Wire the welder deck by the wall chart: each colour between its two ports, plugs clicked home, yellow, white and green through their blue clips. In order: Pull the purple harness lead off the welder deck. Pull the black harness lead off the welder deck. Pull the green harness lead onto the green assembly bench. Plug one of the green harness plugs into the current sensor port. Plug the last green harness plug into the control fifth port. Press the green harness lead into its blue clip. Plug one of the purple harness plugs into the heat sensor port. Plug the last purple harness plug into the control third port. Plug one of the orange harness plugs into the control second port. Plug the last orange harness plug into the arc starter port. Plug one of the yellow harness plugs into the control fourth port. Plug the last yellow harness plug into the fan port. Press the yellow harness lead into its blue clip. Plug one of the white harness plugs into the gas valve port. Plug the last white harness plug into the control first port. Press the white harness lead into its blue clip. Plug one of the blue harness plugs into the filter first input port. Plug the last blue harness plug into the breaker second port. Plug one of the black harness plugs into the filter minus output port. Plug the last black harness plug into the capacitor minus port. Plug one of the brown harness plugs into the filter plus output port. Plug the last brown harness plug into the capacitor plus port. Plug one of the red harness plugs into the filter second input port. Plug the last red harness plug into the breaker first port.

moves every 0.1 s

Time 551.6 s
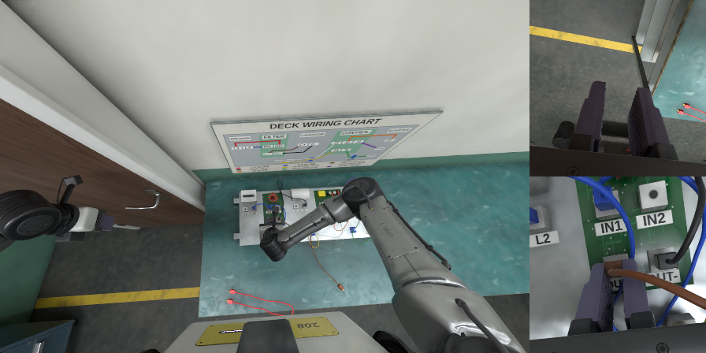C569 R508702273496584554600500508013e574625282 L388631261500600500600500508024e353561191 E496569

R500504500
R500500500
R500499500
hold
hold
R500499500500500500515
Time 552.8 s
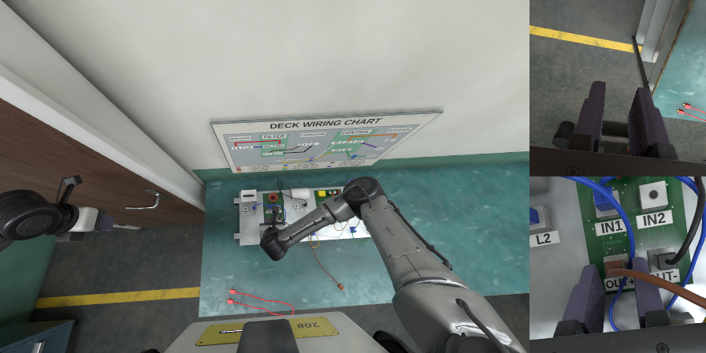C569 R508701273496585553600500508028e575625282 L388631261500600500600500508024e353561191 E496569

R501494496
R501487492e501496503
R502478487498499500500e503492506
R504471484496498500500e506489507
R508464482493497499500e512485509
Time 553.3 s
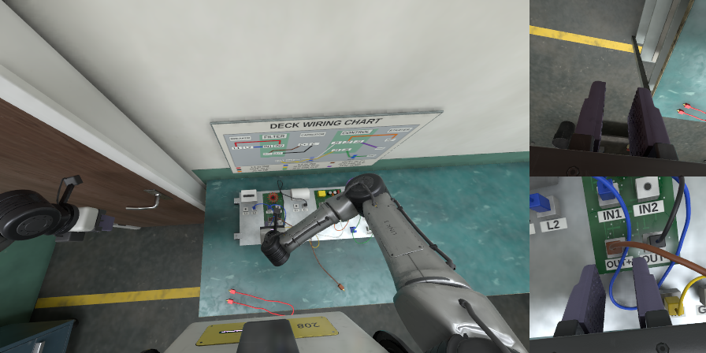C569 R509693268495586550600500509028e577622284 L388631261500600500600500508024e353561191 E496569

R513461480488495498500e518479512
R524467476481492497500e528474511
R535477471475489496500e538470508
R543489467471487494500
R546497465470487492500
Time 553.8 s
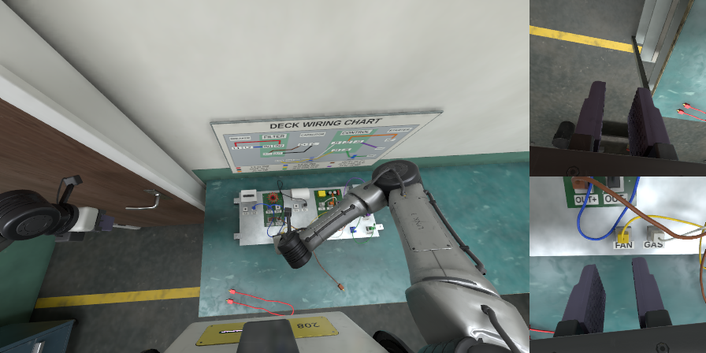C569 R521679257495597522597500522028e592609288 L388631261500600500600500508024e353561191 E496569

R547502465470487491500e537483492
R547504465471487490500e536491487
R547504465471487488500e533500482
R547503465472487487500e527502483
R547502465473487486500e522506482
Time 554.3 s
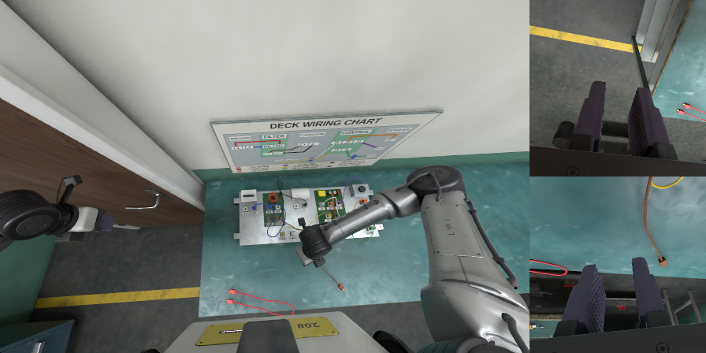C569 R545679239514595473589499545028e609605282 L388631261500600500600500508024e353561191 E496569

R547502466475487486500e519512479
R546506465476488484500e513517479
R544512466477488483500e507522479
R536522471480489485500e499528480
R529531476484491487500
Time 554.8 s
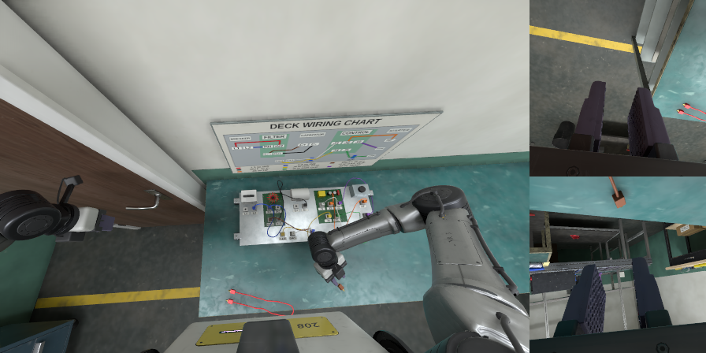C569 R569683223546568444577500563028e615615271 L388631261500600500600500508024e353562191 E496569

R519531483489493490500
R511525491493496493500
R504515496497498497500
R502506499
hold
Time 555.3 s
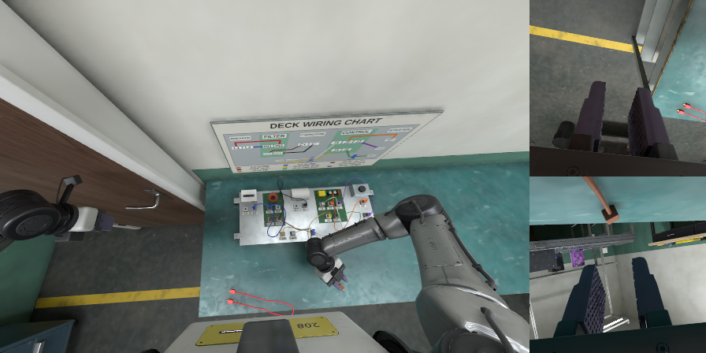C569 R576695216559553439572500570028e610622268 L388631261500600500600500508024e353561191 E496569

hold
R505505494e506504490
R510511488500501500500e512508481
R514518483500502500500
R514523485500502500500
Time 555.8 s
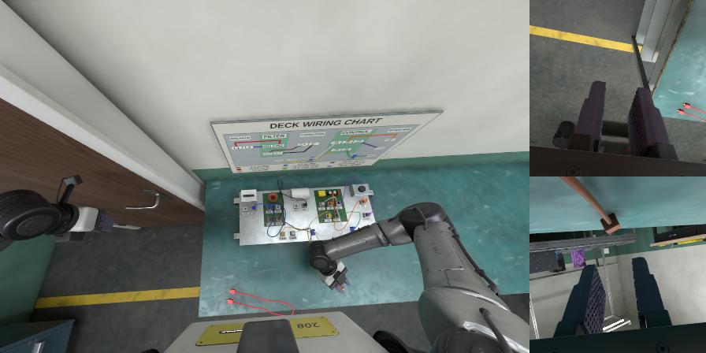C569 R579699212558553438572500569028e613625263 L388631261500600500600500508024e353561191 E496569

R510523489500502500500
R506520493
R503515497
R501510499
R500505500
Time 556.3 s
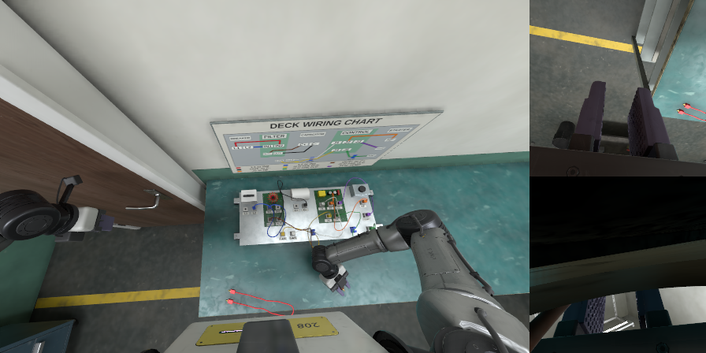C569 R583708209558552437574500568028e613628259 L388631261500600500600500508024e353561191 E496569

R499503500
hold
hold
R499503500501500501472
hold
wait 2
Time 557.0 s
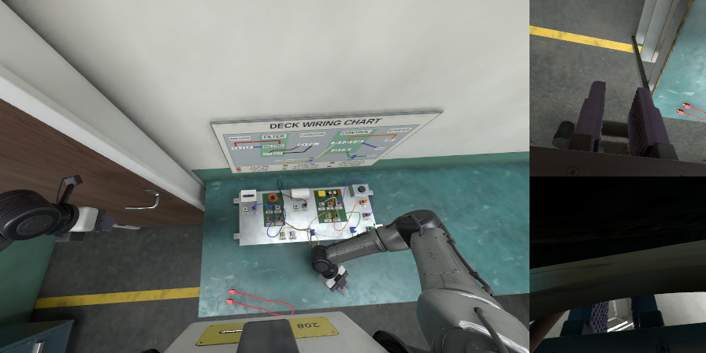C569 R583708209557553437574500568016e612629259 L388631261500600500600500508024e353561191 E496569

hold
hold
hold
hold
R500495500
R499485501
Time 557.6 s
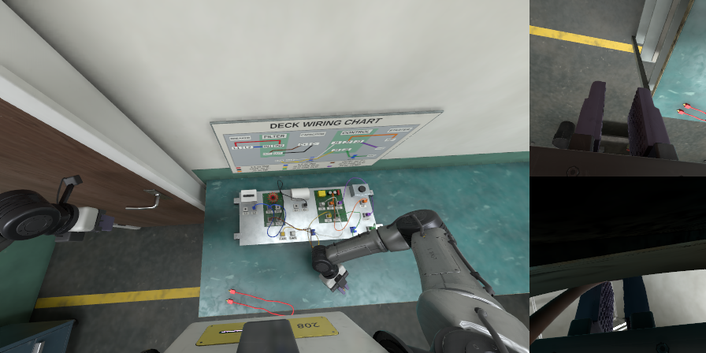C569 R582706209557553438574500568013e613628259 L388631261500600500600500508024e353561191 E496569

R499472502
R499463504
R498457505
R497453505500500500500e514478508
R497450506e514476509
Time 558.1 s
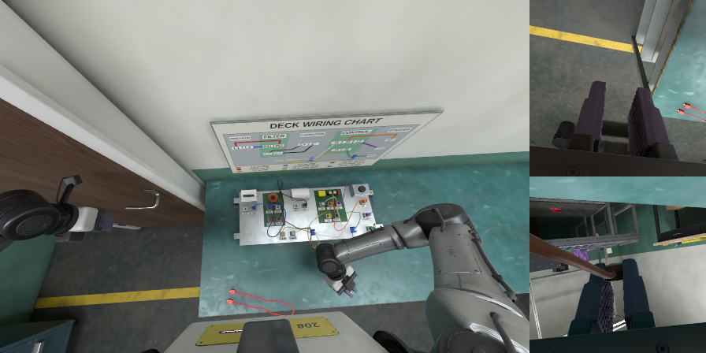C569 R582688211557554438574500568013e620619262 L388631261500600500600500508024e353561191 E496569

R496448507501500500500e513476508
R493447510501500501500e511477508
R488448512502500502500e506479511
R479454520504499503500
R469462526506498505500
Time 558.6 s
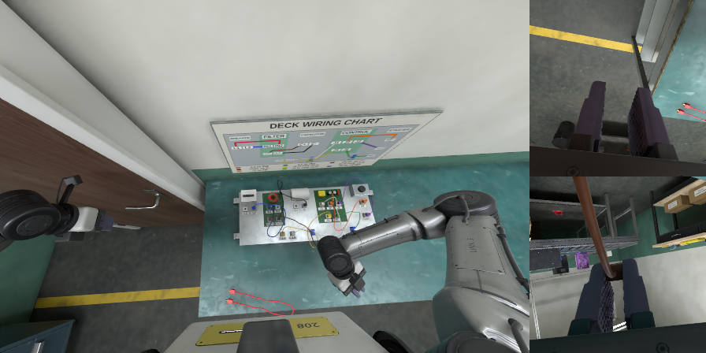C569 R574661218555560442573500568013e624608268 L388631261500600500600500508024e353561191 E496569

R458472532507496507500
R452480535509496509500
R451488535511496511500
R452492534512495512500e460489533
R457500535513494514500e464481531
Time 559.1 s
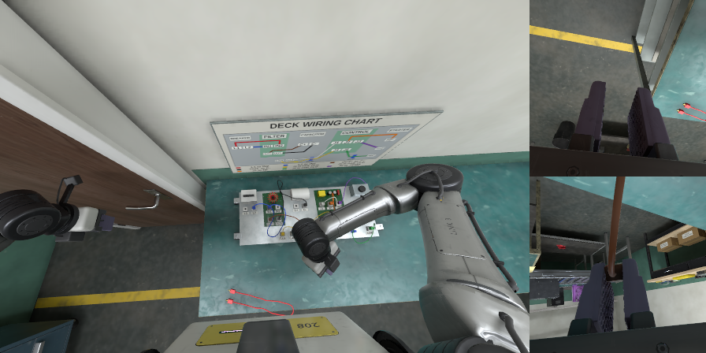C569 R550653236546578458567500574013e606605284 L388631261500600500600500508024e353561191 E496569

R461507540514494516500e476482522
R468515543515495517500
R474520546516495518500
R479526548516494520500e514501492
R484530549516494521500e522505486
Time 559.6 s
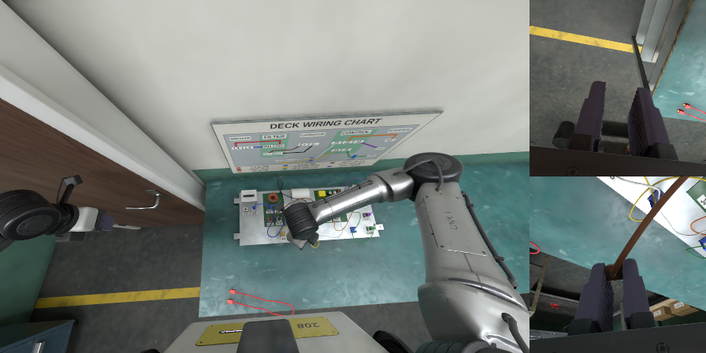C569 R535662259520597485559500580013e601600289 L388631261500600500600500508024e353561191 E496569

R489534547516497521500e526506483
R492536547517500522500
R497537543518507522500
R501538537519514521500
R507535525518522518500
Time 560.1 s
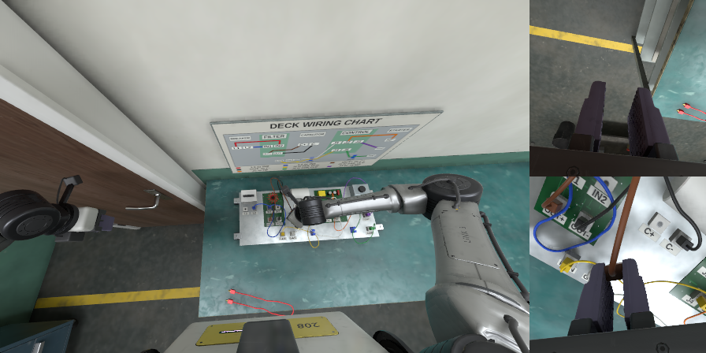C569 R532681280484598515568499573013e614606278 L388631261500600500600500508024e353561191 E496569

R511530514516527514500
R513525508514531510500
R513523506513533508500e505529469
R511519509512532505500e497526477
R509516512510529503500
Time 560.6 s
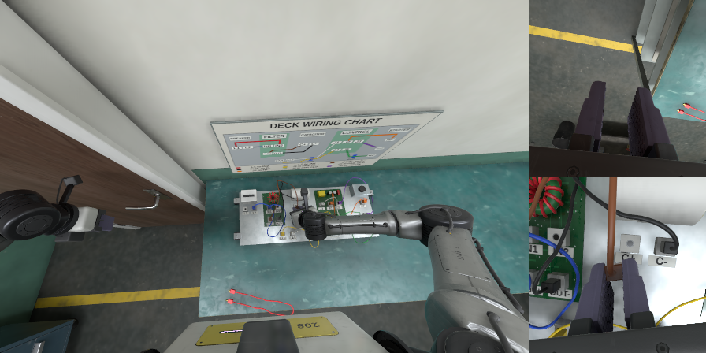C569 R537691285485589544595500532013e619620262 L388631261500600500600500508024e353561191 E496569

R506512513508523502500
R504508512505516501500
R502504507503508500500
R501501503501503500500
hold
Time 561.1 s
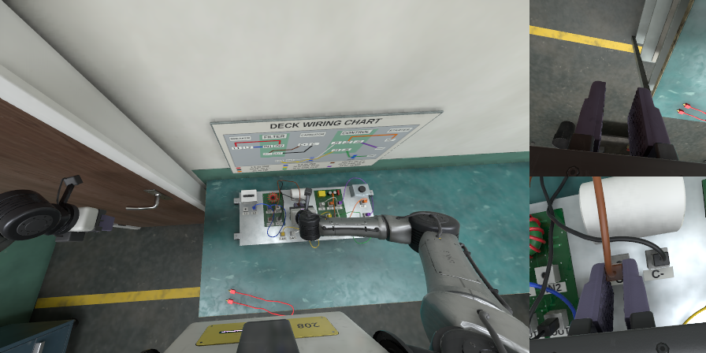C569 R538695289496585553600500508013e616626258 L388631261500600500600500508024e353561191 E496569

hold
R500506500
R500511500
R500511499
R500508499
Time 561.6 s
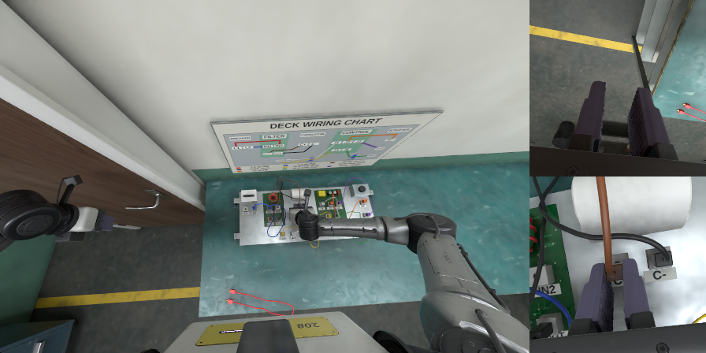C569 R539699289496585553600500508013e615627258 L388631261500600500600500508024e353561191 E496569

R500506500
R500506501
R500505500
R500506500
R500507500499500499500
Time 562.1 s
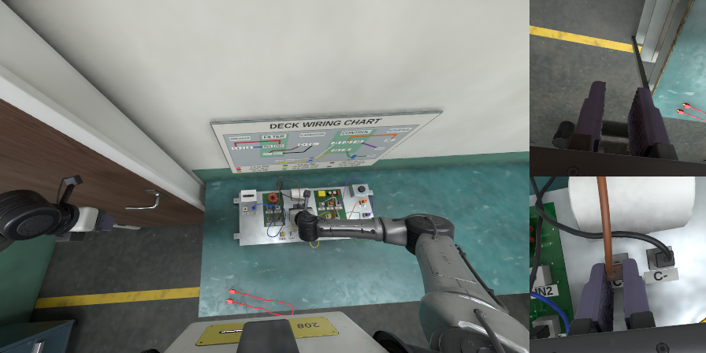C569 R538700289496584554600500508013e615628257 L388631261500600500600500508024e353561191 E496569

hold
hold
R500502500e500498504
R500498501
hold
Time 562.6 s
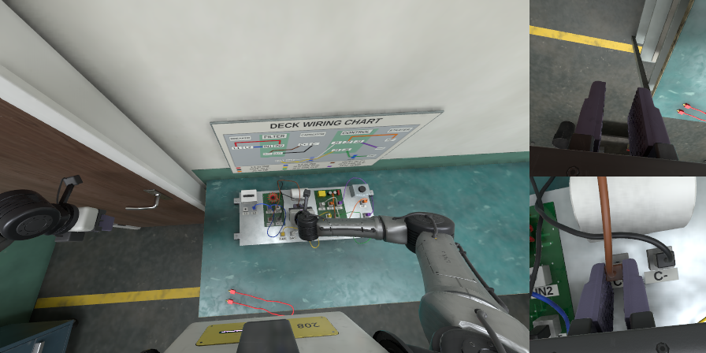C569 R538699289496585553600500508013e615628258 L388631261500600500600500508024e353561191 E496569

R500498502
hold
R500500501
R500503500
R500505500
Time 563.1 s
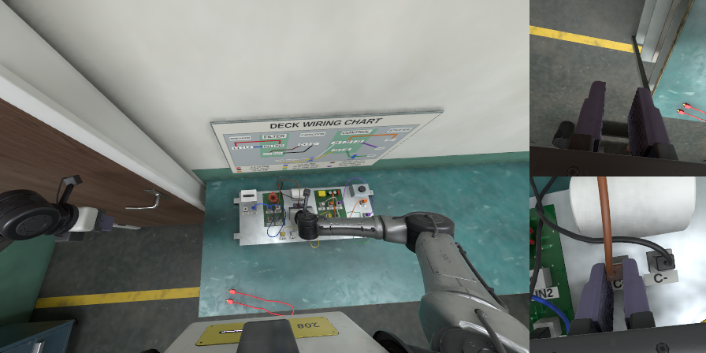C569 R538700290496585553600499508013e615628258 L388631261500600500600500508024e353561191 E496569

R500505500
R500506499
hold
hold
hold
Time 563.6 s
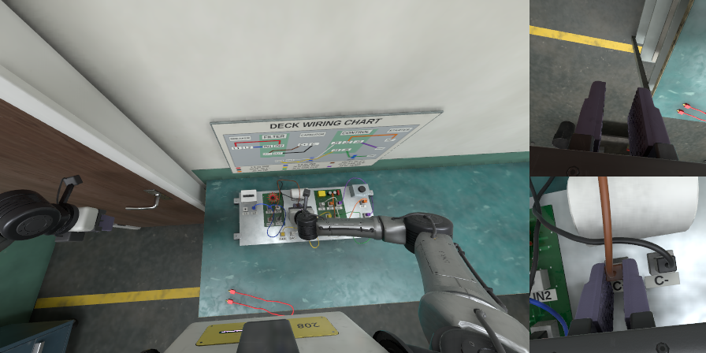C569 R538701290496585553600500508013e614628258 L388631261500600500600500508024e353561191 E496569

R500508499503500500500
R500512499506500501500
R500512499505500500500
R500507499501500500500
R500503499
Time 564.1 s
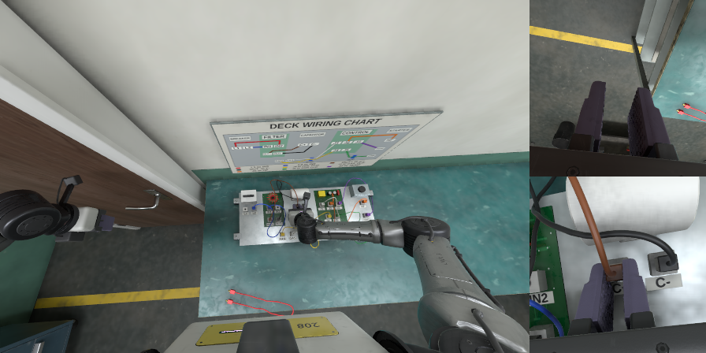C569 R538702290496580559600500508013e614630256 L388631261500600500600500508024e353561191 E496569

R500499499
hold
R500498499
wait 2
R500498499500500500515
hold
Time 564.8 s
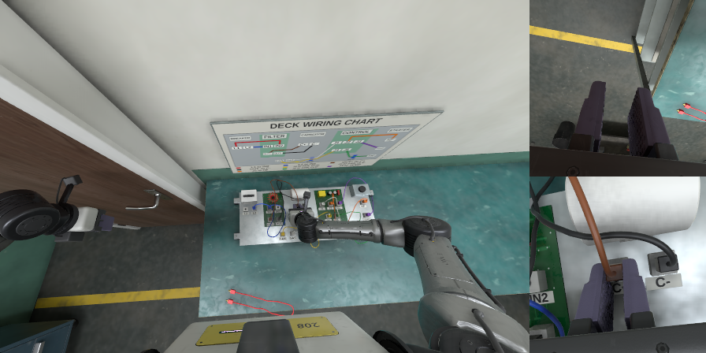C569 R538702290496581558600500508013e614630256 L388630261500600500600500508024e353561190 E496569

hold
hold
hold
hold
R500497498
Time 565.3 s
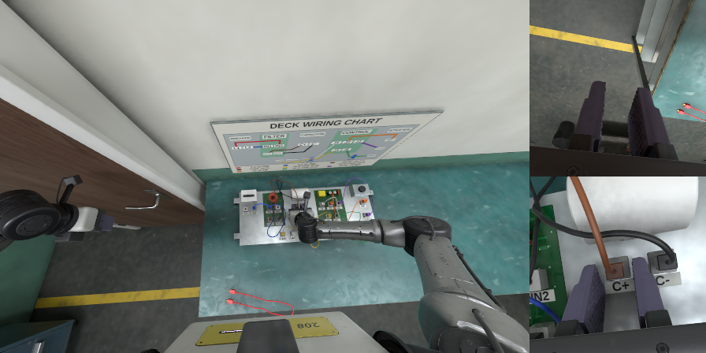C569 R538701290496581558600500508028e614630256 L388631261500600500600500508024e353561191 E496569

R500491494
R500482488499502500500e505495501
R499474483497504500500
R496466480494507500500
R492461477490512500500
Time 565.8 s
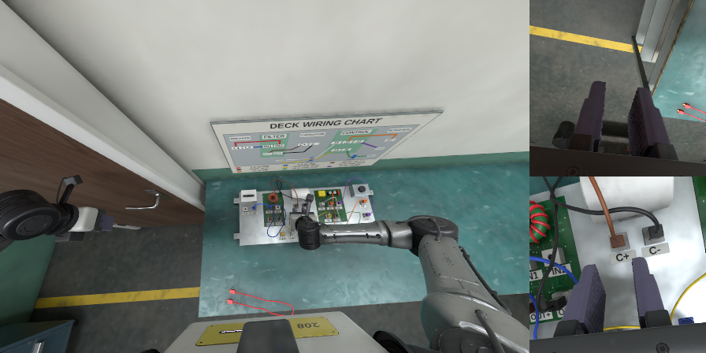C569 R538689282500585553600500500028e616628256 L388631261500600500600500508024e353561191 E496569

R485462474485518501500e485507506
R477470469480523503500e474515506
R472480465478526505500e468523500
R469488462478527506500e467528492
R468493462479526508500
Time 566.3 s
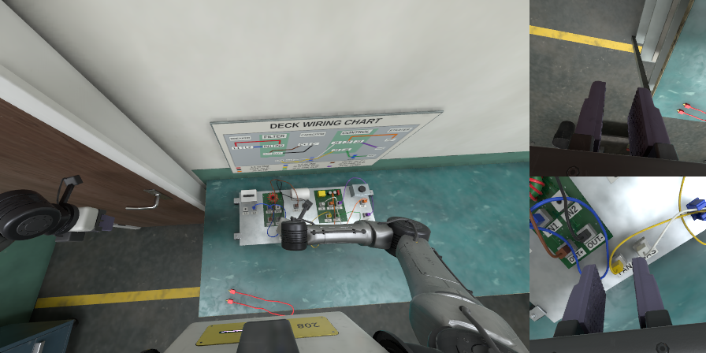C569 R525677265508598518591500459028e605636256 L388631261500600500600500508024e353561191 E496569

R467496462480526511500
R468498460481527513500
R468499459482527515500
R469500459484526516500e491519460
R469501458486526518500e496516455
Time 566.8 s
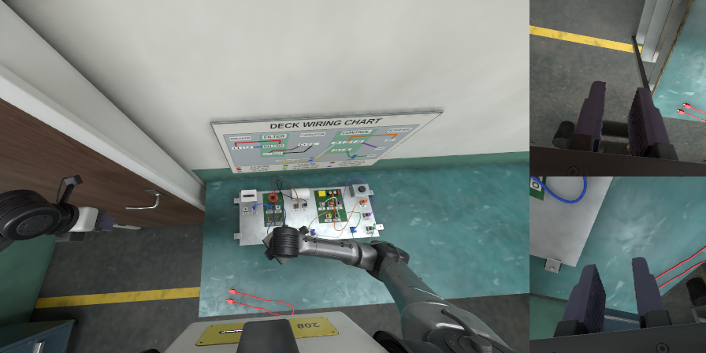C569 R509676244484598487562500421028e595649239 L388631261500600500600500508024e353561191 E496569

R469502456488526519500e500514447
R469502454490527520500e503510439
R469503452492527521500
R470505451494526522500
R470508451496526523500
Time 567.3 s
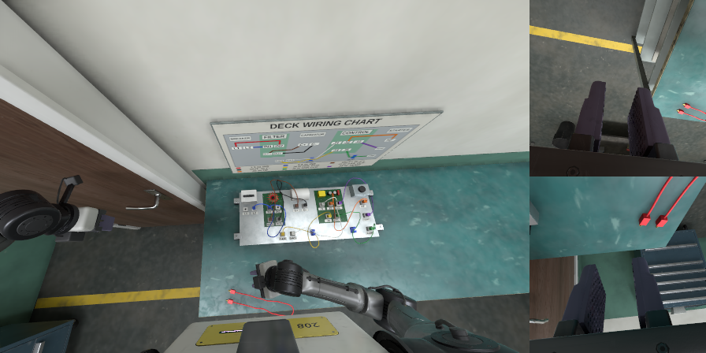C569 R493678219444582489518499402028e596653206 L388631261500600500600500508024e353561191 E496569

R470513454498526523500
R471521460501525523500
R474530469503524521500e484477420
R479534479504520517500e474478431
R486531488503514512500e474486456
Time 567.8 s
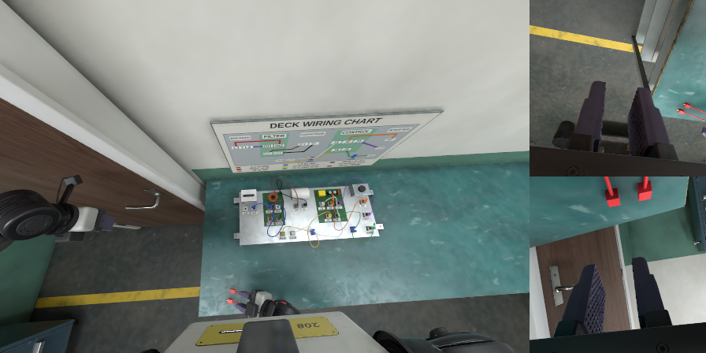C569 R480691203420557518478499402028e592644167 L388631261500600500600500508024e353561191 E496569

R492522497503508507500e483494480
R498511501
hold
hold
hold
R492505502
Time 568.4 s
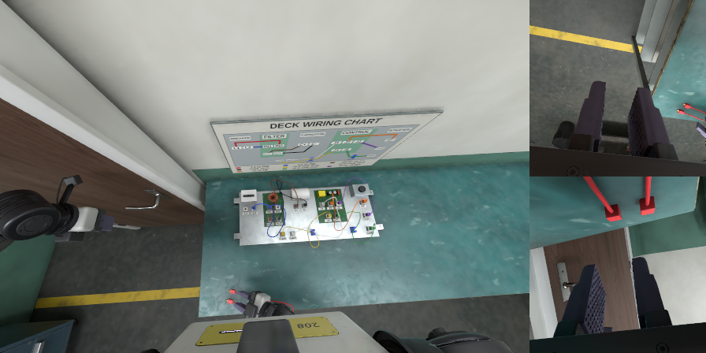C569 R479695203418553522473500404028e588643162 L388631261500600500600500508024e353561191 E496569

R484511504e480506501
R478518506e475509505
R479523505500499500500e478511512
R485523505
R491520503
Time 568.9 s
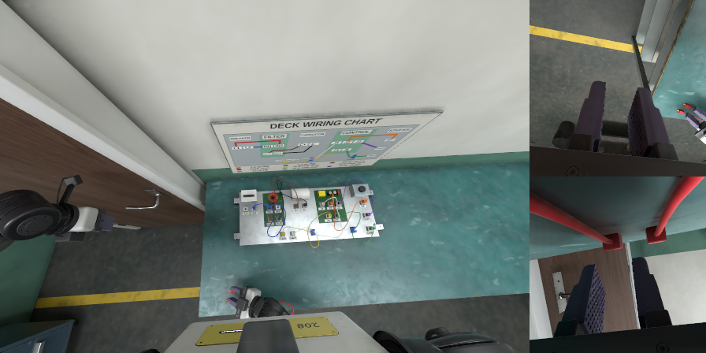C569 R470704205418553522474500403028e577647166 L388631261500600500600500508024e353561191 E496569

R496515500
R499511500
R500506500
hold
hold
R500503500500500500472
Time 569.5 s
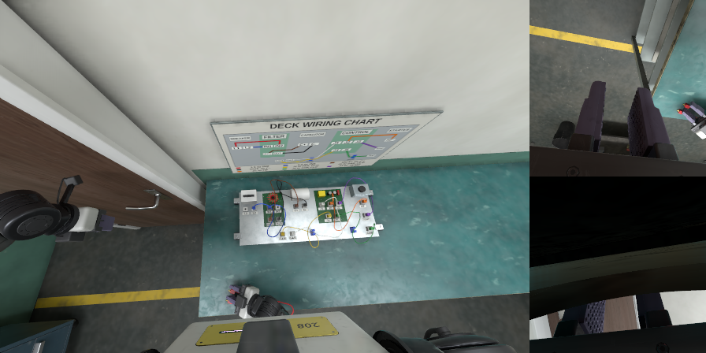C569 R469708205418553522474500403028e576649169 L388631261500600500600500508024e353561191 E496569

hold
hold
hold
hold
hold
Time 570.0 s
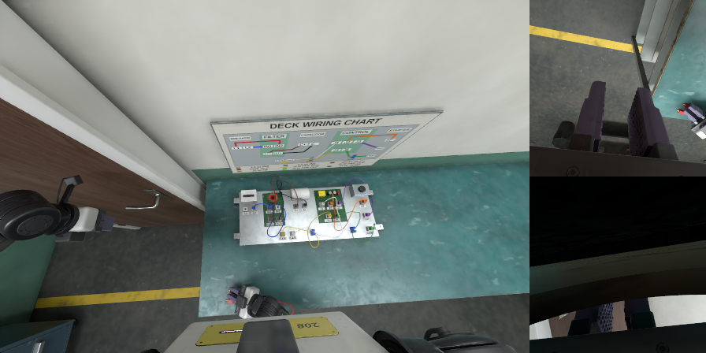C569 R469708205418553522474500403013e576649169 L388631261500600500600500508024e353561191 E496569

hold
hold
R498496502500493499500
R497489503500485499500
R497478506500478500500
R498471506500472500500
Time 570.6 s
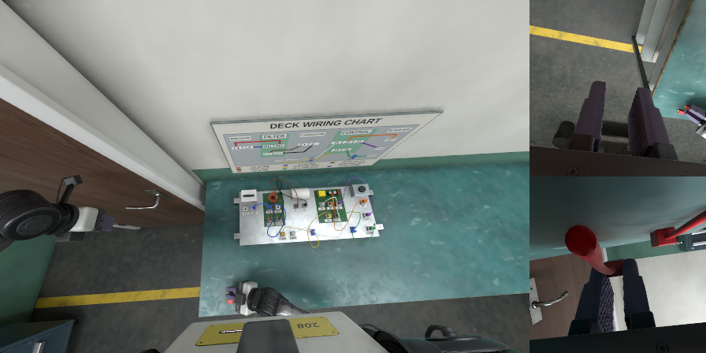C569 R468702206416553503496500400013e581653181 L388631261500600500600500508024e353561191 E496569

R500464509500467500500e521514597
R502459513500464500500e512507610
R505457517499463500500e501497610
R507456519500462499500e491487604
R510461520501462497500
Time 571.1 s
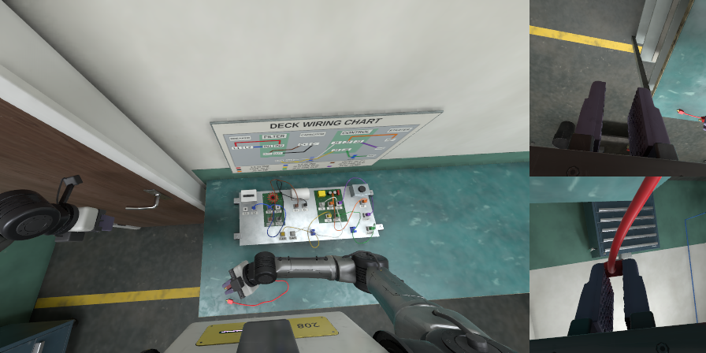C569 R470681214430555454556501417013e584654231 L388631261500600500600500508024e353561191 E496569

R512467521504462495500
R513475521506463494500
R513479521508464493500
R513483521510465494500
R513486521511465495500
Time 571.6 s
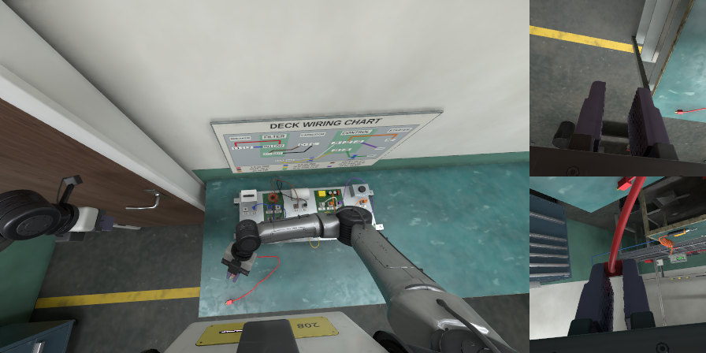C569 R476670225475568432594501466013e571642265 L388631261500600500600500508024e353561191 E496569

R514489520512465496500
R515490520514465497500
R516491521515466499500
R518493523515467501500
R520495526516468503500
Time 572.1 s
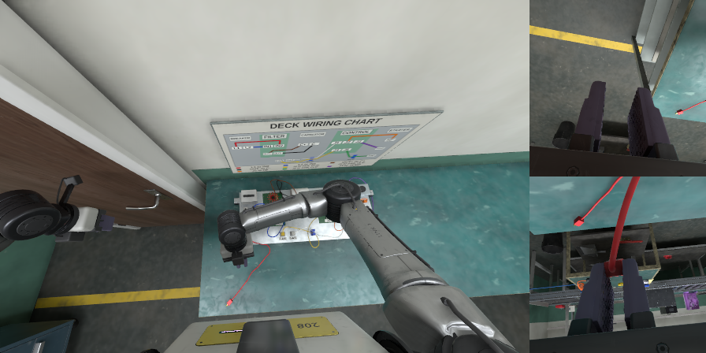C569 R484666237513585448597501526013e558627280 L388631261500600500600500508024e353561191 E496569

R522497531518468505500e498469524
R525499536519470508500e511468524
R528503542520473511500
R530508547519479514500
R530511549519485515500
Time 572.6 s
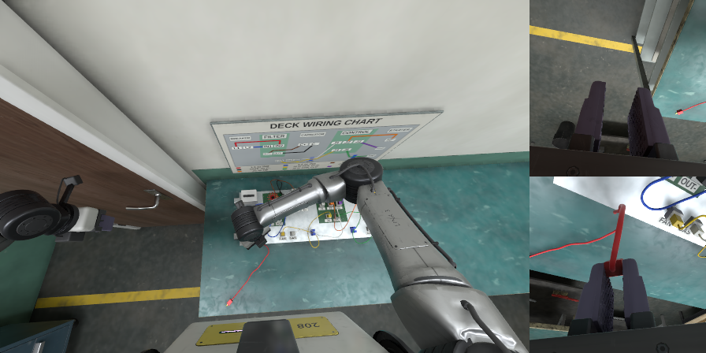C569 R496667255513598484576500565013e566613291 L388631261500600500600500508024e353561191 E496569

R530514549518491515500
R529517547518497516500
R529521543519506517500
R527524537519514516500
R522524525518522513500e537519473
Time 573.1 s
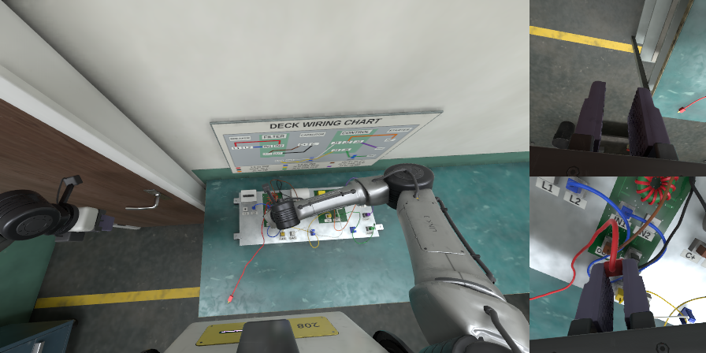C569 R512678280485597521579499561013e595611286 L388631261500600500600500508024e353561191 E496569

R516524514517528511500e521527471
R512525506516532508500e508534471
R510526503515533506500e498536472
R506527505512528504500
R502527508508521502500
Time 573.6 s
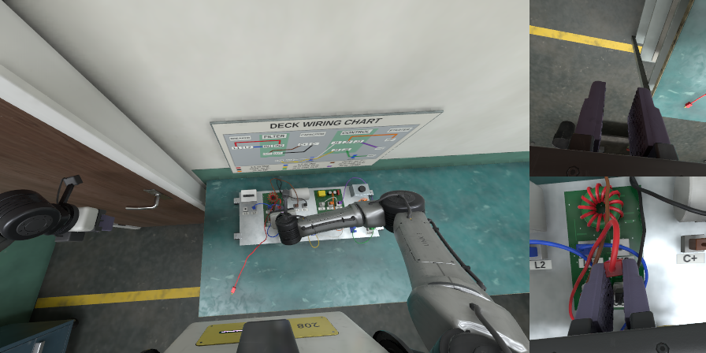C569 R518691285493586551599500515013e599626273 L388631261500600500600500508024e353561191 E496569

R499520510504512501500
R499511510
R499504507
hold
hold
R500500500
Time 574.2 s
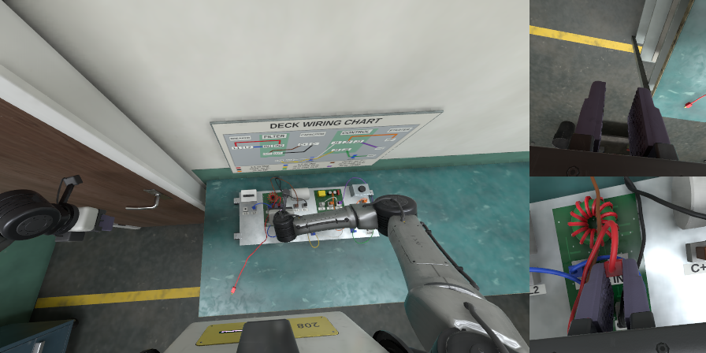C569 R517695288496585553600500508013e596629271 L388631261500600500600500508024e353561191 E496569

R500500500
R500502496500501500500
R500504493
R500506494
R500508497
R500509500
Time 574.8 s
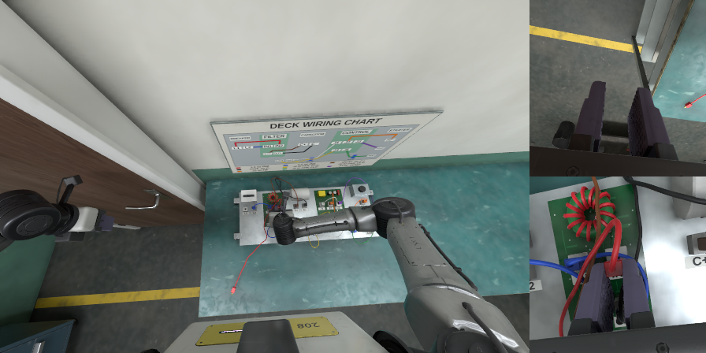C569 R518697286496585553600500507013e596631269 L388631261500600500600500508024e353561191 E496569

R499509502
R499505511e496496506
R499502519
R499500518
R499500507
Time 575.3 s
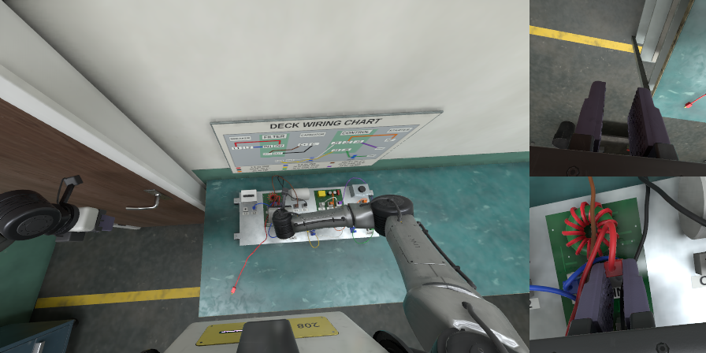C569 R517700291496585553600500507013e594630271 L388631261500600500600500508024e353561191 E496569

R500500497
R501499492
R501500492
R500500493
hold
